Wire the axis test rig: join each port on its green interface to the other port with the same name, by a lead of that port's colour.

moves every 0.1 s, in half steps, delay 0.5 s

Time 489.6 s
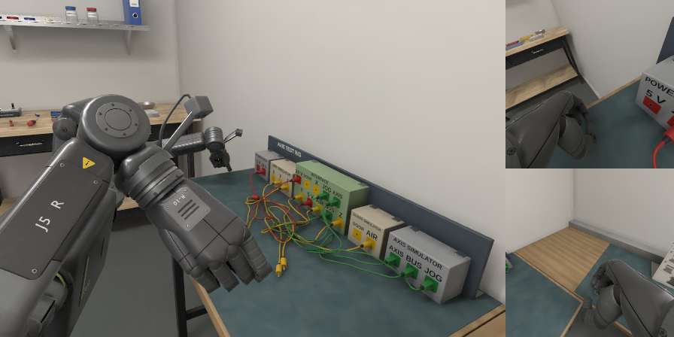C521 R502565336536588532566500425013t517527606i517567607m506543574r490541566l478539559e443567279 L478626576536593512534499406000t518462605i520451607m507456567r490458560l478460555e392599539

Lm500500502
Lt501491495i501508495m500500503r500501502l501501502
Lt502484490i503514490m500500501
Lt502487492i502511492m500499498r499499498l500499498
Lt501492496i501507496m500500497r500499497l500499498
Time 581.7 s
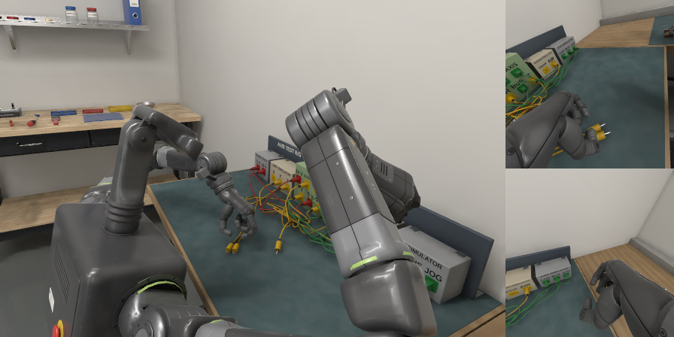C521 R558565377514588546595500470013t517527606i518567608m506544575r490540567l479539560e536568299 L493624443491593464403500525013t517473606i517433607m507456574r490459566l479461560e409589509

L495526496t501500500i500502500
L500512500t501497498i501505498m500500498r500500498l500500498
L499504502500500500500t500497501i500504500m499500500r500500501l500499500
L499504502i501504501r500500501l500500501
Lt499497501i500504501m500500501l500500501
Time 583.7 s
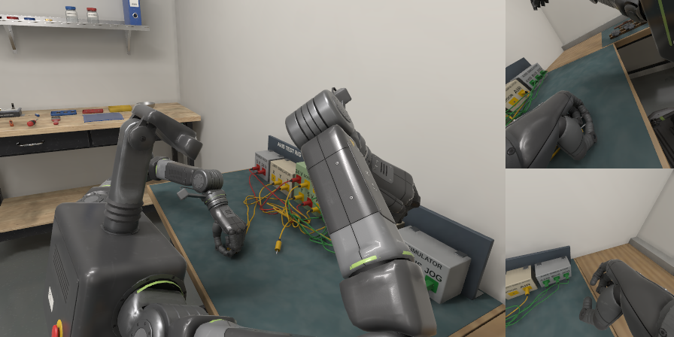C521 R558565377514588546595500470013t517527606i518567608m506544575r490540567l479539560e536567298 L487635436498597474425516564000t518461604i520450606m507456569r490460561l479460555e407598510

L523454543495468516500t500510502m499500502r500500502l500500502
L531466562492452524500t500505500m500500502e490468497
L533478568490444525500m500500502r500499501
L528488562492450524500m500500502r500499501
L522492550492462517500m500500502
L516494535494476511500
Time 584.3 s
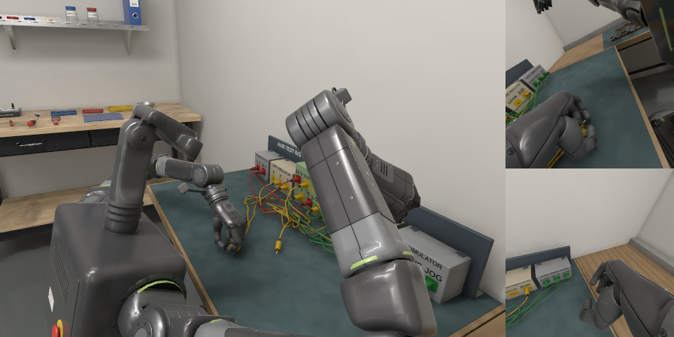C521 R558565377514588546595500470013t517527606i518567608m506544575r490540567l479539560e536567298 L488630438498596474424515563007t517469607i518437608m507456570r491461564l479462558e407596510

L507496518
hold
hold
hold
hold
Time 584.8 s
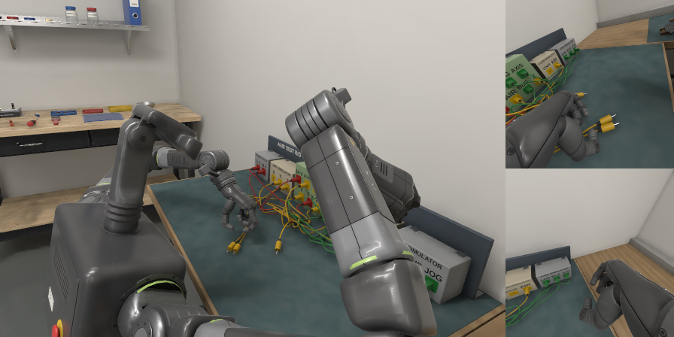C521 R558565377514588546595500470013t517527606i518567608m506544575r490540567l479539560e536567298 L495624452491593464404502528014t517473607i517433608m506457574r491460566l479461559e406591510

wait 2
L494504478507498500500t500495499i500505500
L490508454515496504500
L487514429525492507500i500505500
L485520421531490509500t500498500i500503500
L485528428528490506500e566446480
L489532446520494503500e552462485
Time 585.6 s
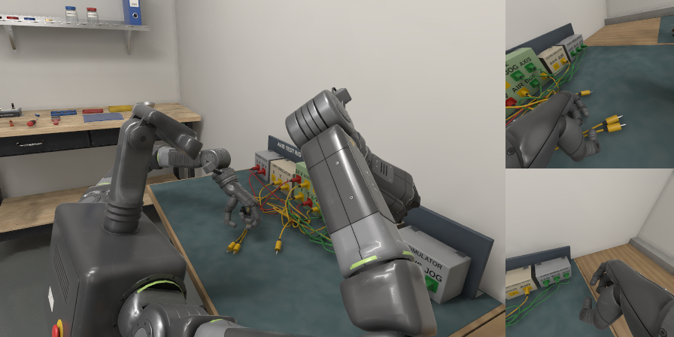C521 R558565377514588546595500470013t517527606i518567608m506544575r490540567l479539560e536567298 L496624454491592463403500523014t517473607i517433608m506457574r491460566l479461559e406591510

L492532468t500500499i500504498m500500499
L495528486504498501500t500500501i500501500m500499500
L497520500t500499499i500502499m500499500
L499510504t500499501i500498501m500500501
L498504506t500499500
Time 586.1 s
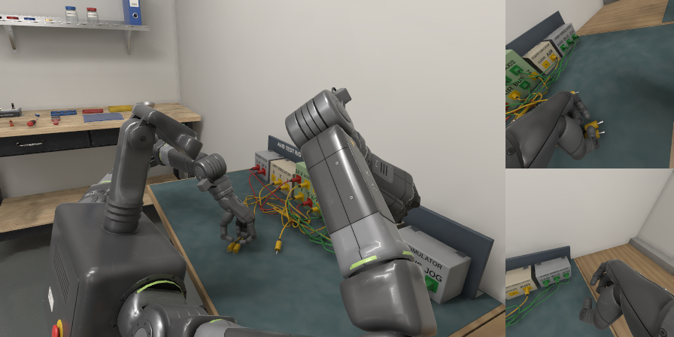C521 R558565377514588546595500470013t517527606i518567608m506544575r490540567l479539560e536567298 L493629440488597481402491517006t517468606i518439608m506457574r491460566l479461559e416581507

hold
L498504503499500502500i499497502
Lt500498500i499500502
Lt500496500i500503501
Lt500496500
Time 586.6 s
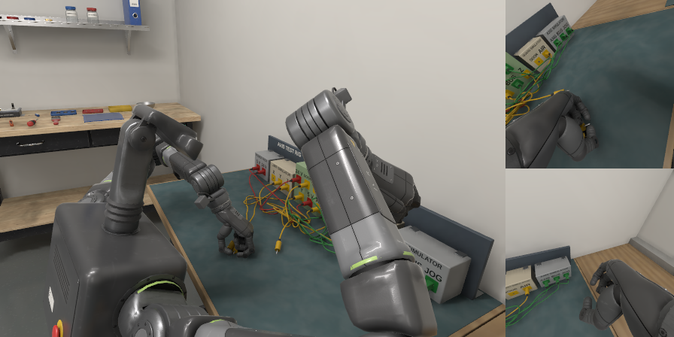C521 R558565377514588546595500470013t517527606i518567608m506544575r490540567l479539560e536567298 L492634436488598485402490515004t518467606i518441606m506456574r491460566l479461559e421580506

Lt500496500i500503501
Lt500502500i500503501
Li500504501
Li500504501
Lt499500500i500499501
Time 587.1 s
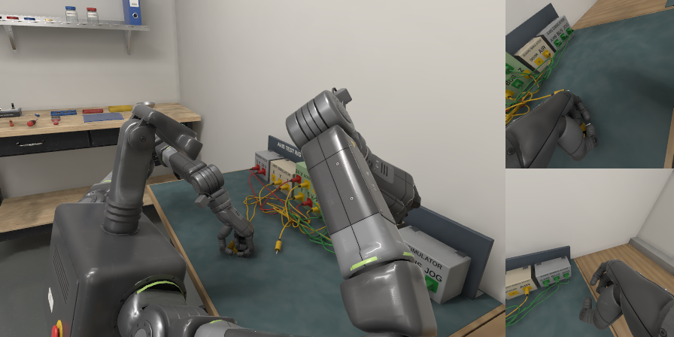C521 R559565377514588546595500470013t517527606i518567608m506544575r490540567l479539560e536567298 L493634436488598485402490515002t518466606i519441607m506456574r491460566l479461559e421580506

Lt500495498i500502499m500500499
Lt501491496i501505497m500500497r499500497l500499498
Lt502488494i502509495l501500497
Lt501491495m500500497r500500497l501499497
Lt501492496m500500497r500500497l501499497
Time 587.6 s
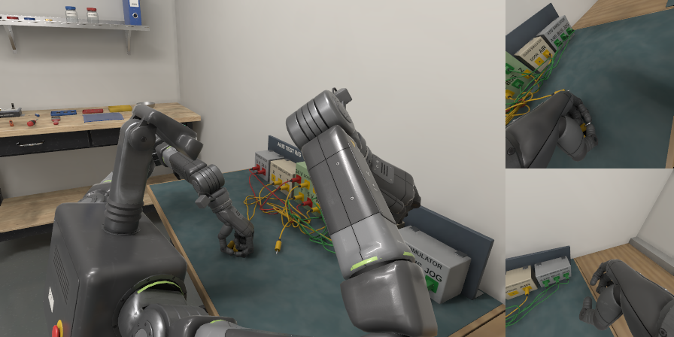C521 R559565377514588546595500470013t517527606i518567608m506544575r490540567l479539560e536567298 L493634436488598485402490515000t518465606i519447607m506457574r491460566l479461559e421580506

Lt500493497i501507497m500500497
Lt500496499i501504499m500500497r500500497l500500498
Lt500499500i500501500m500500497r500499498l500499498
Li500502499m500500499l500499500
hold
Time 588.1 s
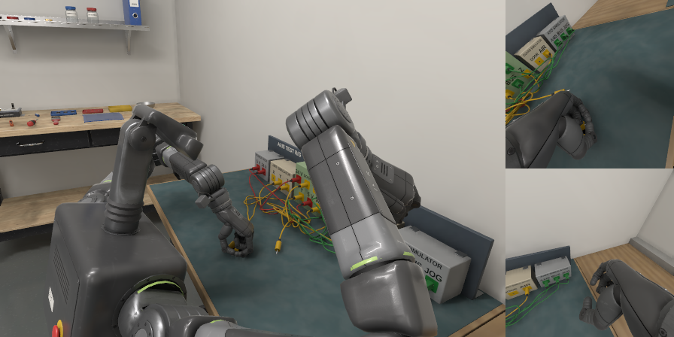C521 R559565377514588546595500470013t517527606i518567608m506544575r490540567l479539560e536567298 L493635436488598485402490515000t518460604i519448606m507456571r490460563l479461556e421580506

Lt500499500m500500501r500500502l500501502
Lm500500502
hold
hold
hold
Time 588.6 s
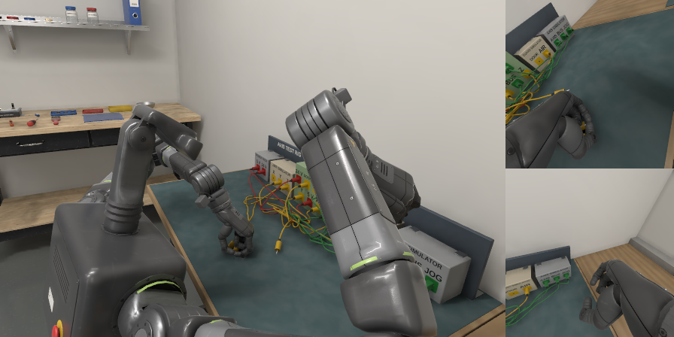C521 R558565377514588546595500470013t517527606i518567608m506544575r490540567l479539560e536567298 L493635436488598485402490515000t518461605i519448607m507456567r490459559l479459553e421580506

L495502494
L492502484
L490502474
L489502471
L488502470
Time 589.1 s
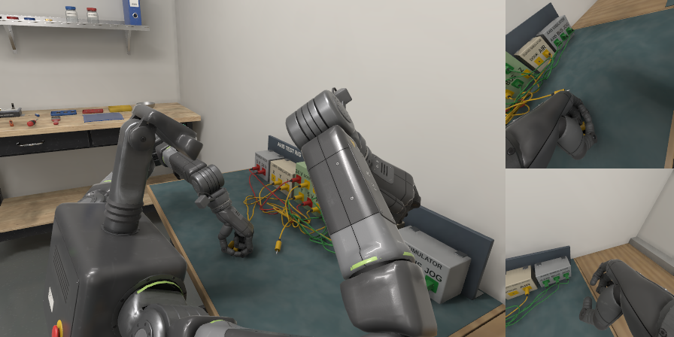C521 R559565377514588546595500470013t517527606i518567608m506544575r490540567l479539560e536567298 L493635436488598485402490515000t518461605i519448606m507456569r490459561l478460555e421580506

L489502471
L489502471t500497499i501504498
L490502474t500496499m500500499r500499499l501500499
L491502483
Lt500498500i500502499
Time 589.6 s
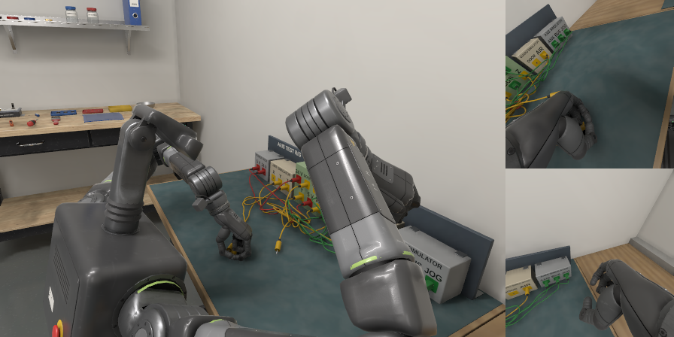C521 R558565377514588546595500470013t517527606i518567608m506544575r490540567l479539560e536567298 L491635432488598485402490514000t518461605i519448607m507456569r490459561l478460555e423579505

L497502498
hold
Lm500500501r500501501l500500501
hold
hold
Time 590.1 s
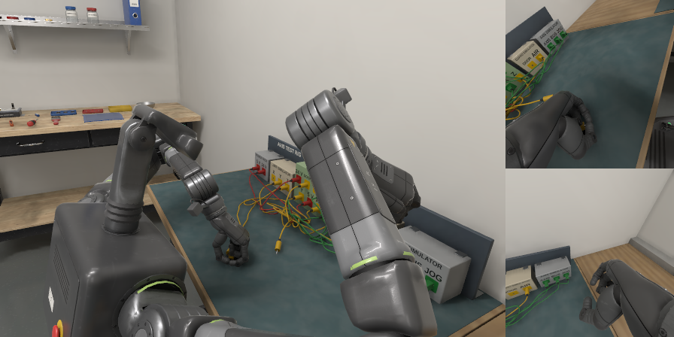C521 R558565377514588546595500470013t517527606i518567608m506544575r490540567l479539560e536567298 L490634427488598485402490514000t517461605i520448607m507456568r490458560l479460555e427578504

hold
hold
L511500499500502500500
L527498498500506500500
L538498497500508500500e529496489
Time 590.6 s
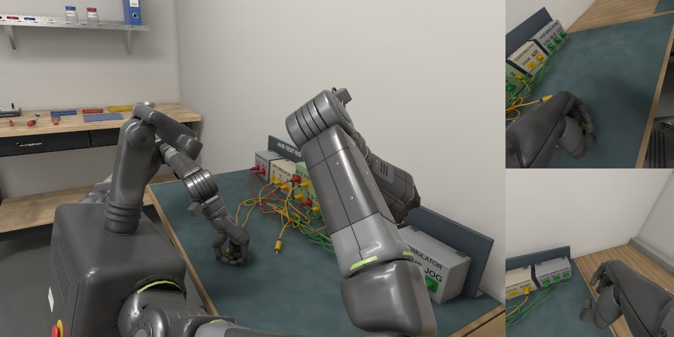C521 R558565377514588546595500470013t517527606i518567608m506544575r490540567l479539560e536567298 L490634426488598485402490515000t517461606i519448607m507457569r490459561l479460555e428577504

L540498498500508500500t501497499i501504498e529498489
L538498497500508500500t501496499i501505497m500500499l500500499
L534500498500506500500t501497499i501504498r500500499
L521500499t500499499i500501499r500500499l500499500
Lt500501500i500499500m500500501r500500501l500500501
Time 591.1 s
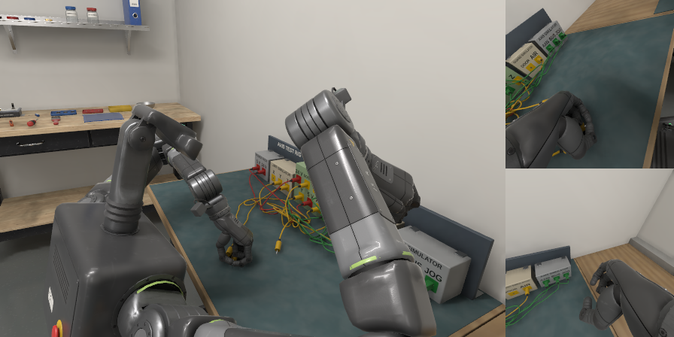C521 R558565377514588546595500470013t517527606i518567608m506544575r490540567l479539560e536567298 L493634426488598485402490517000t517461606i519448607m507457569r490459561l479460555e430578503

Lt499502500i499498500m500500501r500500501
L497498500t499502500i499497500
Lt500503500i500497500
Lt500506501i499492500m500500501
Lt500511502i499487501m500500502r500500502l500500502
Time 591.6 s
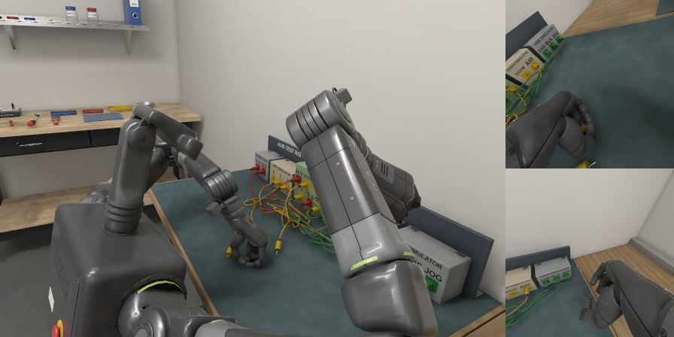C521 R559565377514588546595500470013t517527606i518567608m506544575r490540567l479539560e536567298 L501634425486598486403490522000t518461606i519448607m507456568r491459560l478460555e436578501

Lt500508501i498486500m500501503
Li498489501m499500504
Lt500501499i499492500r500500502l500500502
Li499495501
Li499497501r499500502l501500501
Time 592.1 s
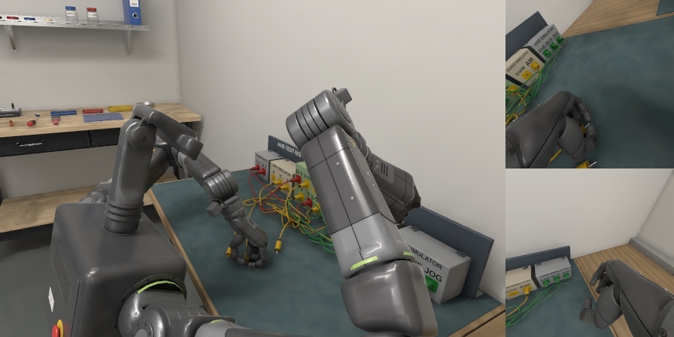C521 R559565377514588546595500470013t517527606i518567608m506544575r490540567l479539560e536567298 L501634425487598486403490521000t518465606i519444607m507456569r491459561l478460556e436578501

Li499499502l501501501
L497498500
L499484502i500500502
L500470507497502500500i500501501
L507458530488506499500i500503500
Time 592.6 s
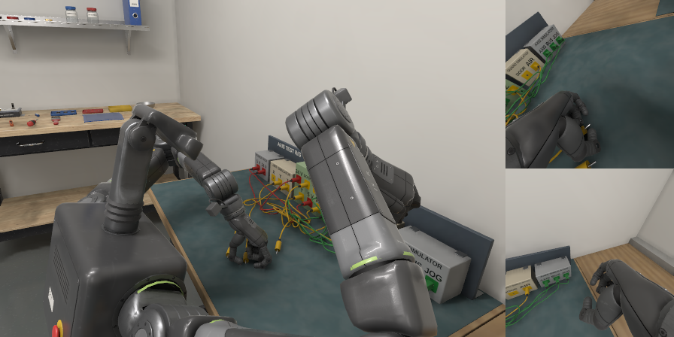C521 R559565377514588546595500470013t517527606i518567608m506544575r490540567l479539560e536567298 L501634425487598486403490521015t517473606i517429606m506457574r491459565l478460559e436578501

L511456554478510496500
L517466569472510494500i501502499
L517478566472510494500i500502499
L516488555478508496500
L511492541487506497500
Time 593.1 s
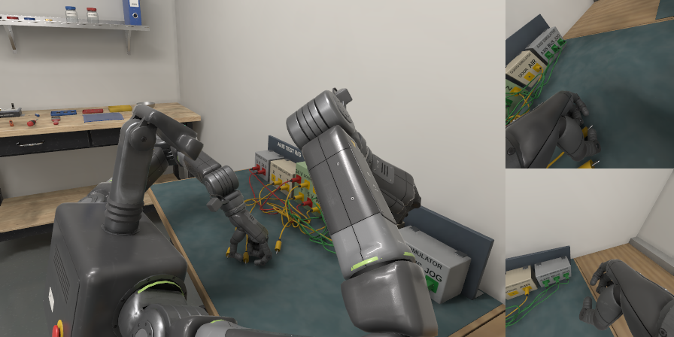C521 R559566377514588546595500470013t517527606i518567608m506544575r490540567l479539560e536567298 L502631426487598485403490522015t517473606i517430608m506457574r490460566l479461560e435577501

L504494524494504498500
Lm500500501e497502500
hold
hold
hold
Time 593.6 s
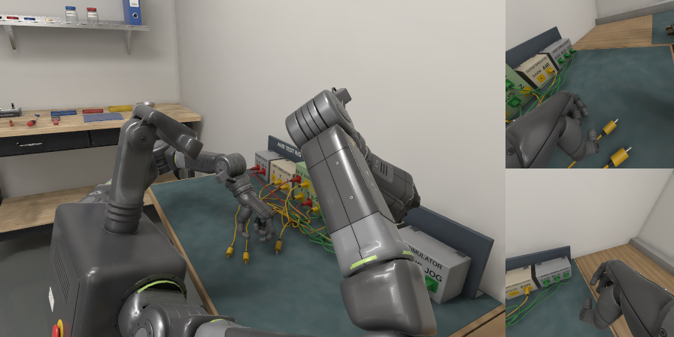C521 R558565377514588546595500470013t517527606i518567608m506544575r490540567l479539560e536567298 L506625440488593466405499531014t517473606i517433607m506457574r490460566l479461560e424588507

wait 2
L485506481499482502500
L474516462499464502500
L465530453500452500500
L470536457500454500500
L479538469498468499500e502488497
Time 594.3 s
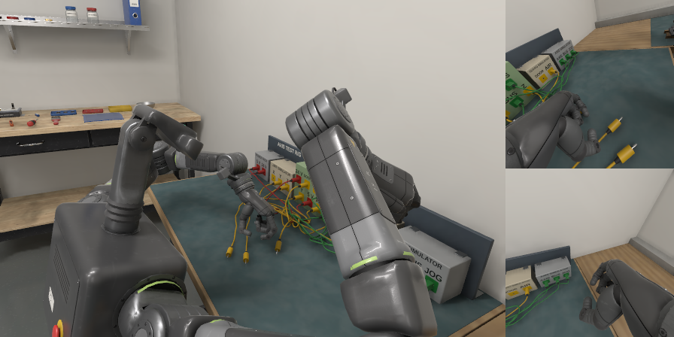C521 R558565377514588546595500470013t517527606i518567608m506544575r490540567l479539560e536567298 L507624442489593465405500532014t517473606i517433607m506457574r490460566l479461560e423589508

L491534483
L502522494
L504516498
L504506501
L502504501t500498501i500502501
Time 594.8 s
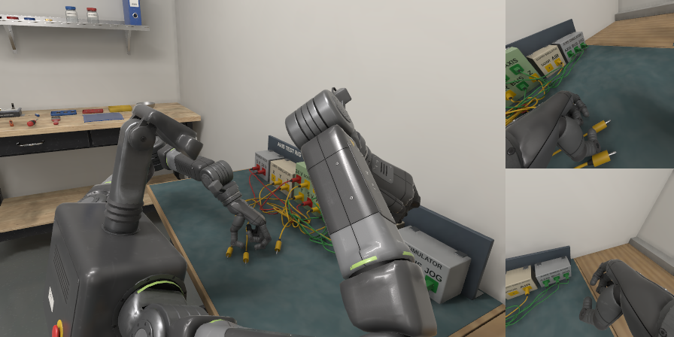C521 R558565377514588546595500470013t517527606i518567608m506544575r490540567l479539560e536567298 L502629435497593463400500506014t517473606i517433607m506457574r490460566l479461560e420585508

Lt500495501i501504501
hold
Li500505500
Li500505500
Lt499498500i500505500
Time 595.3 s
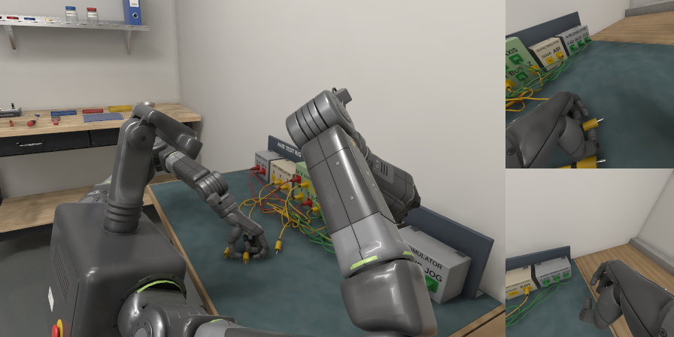C521 R558565377514588546595500470013t517527606i518567608m506544575r490540567l479539560e536567298 L502634432500593462400500500013t518473606i517433607m506457574r490460566l479461560e422586507

Lt499498500i501505500
Lt499497500i501505500
Lt499498499i500502499m500500499
Lt500492496i501507496m500500497r500500498l500500498
Lt501487493i502512492r500500497l501500497
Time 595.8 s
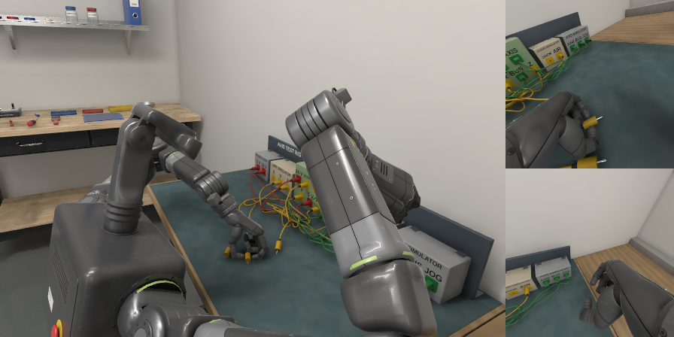C521 R558565377514588546595500470013t517527606i518567608m506544575r490540567l479539560e536567298 L502634432500593462400500500007t519469606i518439608m506457574r490460566l479461560e422586507

L497504500t501486493i503513492m500500497
Lt501486494i503514493m500500497r500500497l501499497
Lm500500497r500500497
Lm500500497l500500498
Lm500500497r500499497l500500498
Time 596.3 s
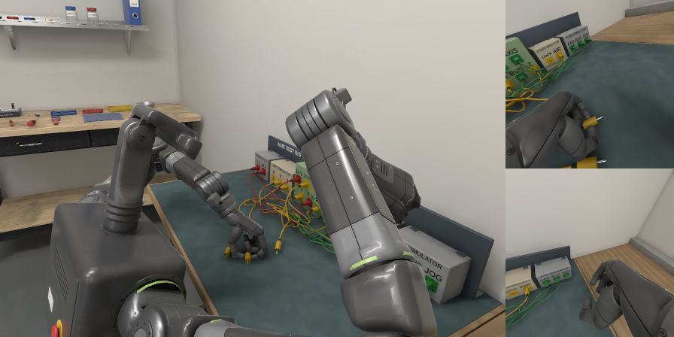C521 R559565377514588546595500470013t517527606i518567608m506544575r490540567l479539560e536567298 L502634432500593462400500500003t518467606i519442607m506457573r490460565l479461559e422586507

hold
Lm500500497r500499497l500499498
L496492502
L496470502
L499438512500492500500m500499498r500499499l500499498
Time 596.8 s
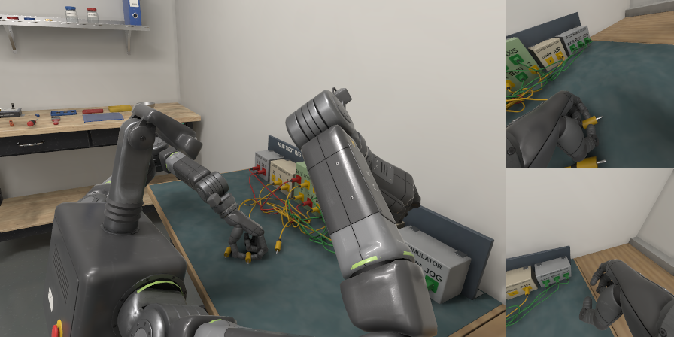C521 R558565377514588546595500470013t517527606i518567608m506544575r490540567l479539560e536567298 L502635432501593462400501500001t518466605i518442607m506457568r490460561l479460555e422586507

L498408526500480500500t501490495i502510494r500499499e473450492
L496406555500464500500t500495498i501506497r500499499
L490424591500452500500m500499499r500499499
L489450623500440500500l500499500
L487476639500434500500
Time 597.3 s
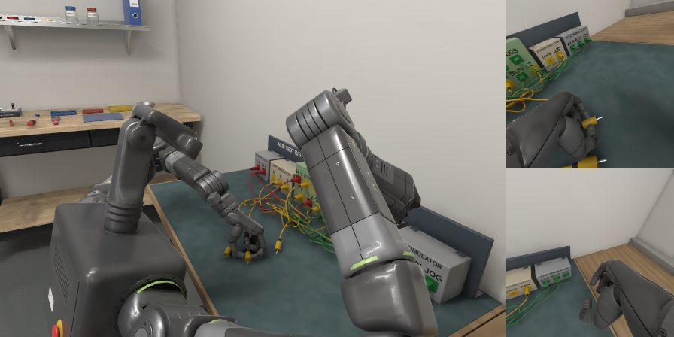C521 R559566377514588546595500470013t517527606i518567608m506544575r490540567l479539560e536567298 L502633432500593462400500500002t518466606i518442607m506457565r490459557l478460552e422585507

L487494639502430501500t501493496i502509495e443502499
L486500636502426501500t501491495i502510494e457500497
L489500633502422501500t501490495i502511494e471498498
L488500627502424501500t501488494i502513493e487496497
L489500628502422501500t501487493i503514492
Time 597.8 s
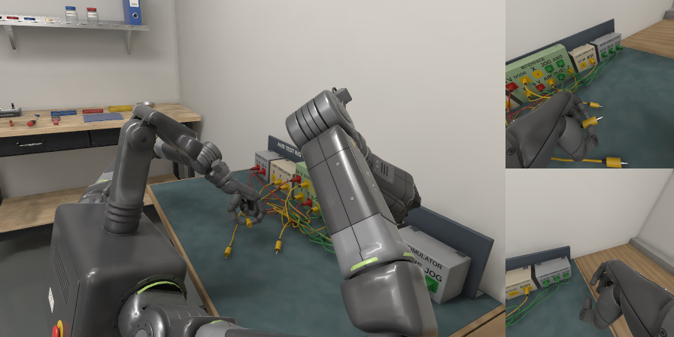C521 R558565377514588546595500470013t517527606i518567608m506544575r490540567l479539560e536567298 L502616445510593464403500474003t518466606i518442608m506455563r490457556l478459551e409577507

L491498627502424501500t502486493i501514491
L496502626502424501500
L502506628502424501500
L511508633502424501500e557488498
L521510633503428502500e574488496
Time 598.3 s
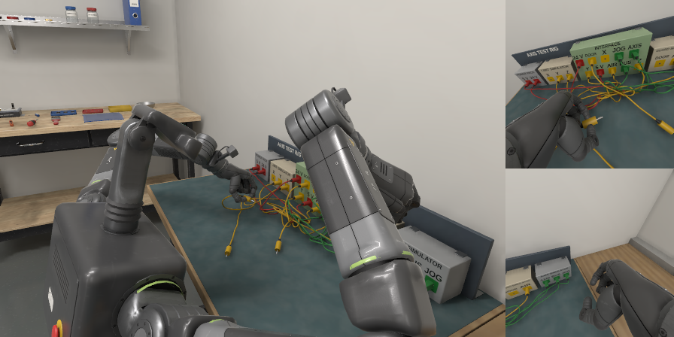C521 R558565377514588546595500470013t517527606i518567608m506544575r490540567l479539560e536567298 L500614482530593477441499419003t518466606i521442608m506455562r490457556l478458551e399578507

L531516633503432502500e583492494
L538522628502438501500e596506493
L543528614503450500500e597514489
L544532594503462500500e592514485
L538538565503476500500e577518486
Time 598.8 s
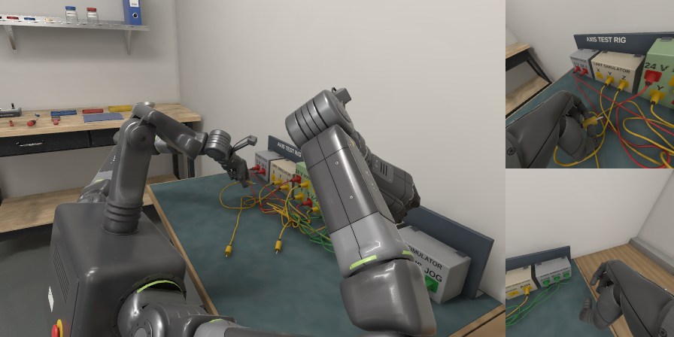C521 R558565377514588546595500470013t517527606i518567608m506544575r490540567l479539560e536567298 L500615514537593499500499400003t518466606i518443607m506455562r490457556l478458551e405577506

L533538538e560524491
L525530517
Lt501490495i502510495
Lt500493497i501507497
L498498499
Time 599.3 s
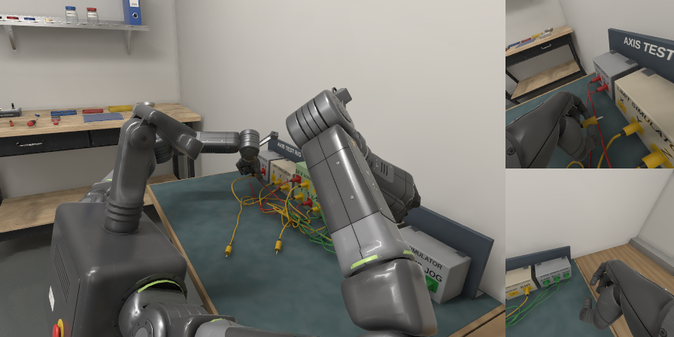C521 R559565377514588546595500470013t517527606i518567608m506544575r490540567l479539560e536567298 L508620544532593516546499411003t518466606i518443607m506455562r490457556l478458551e426577504

hold
hold
hold
hold
hold
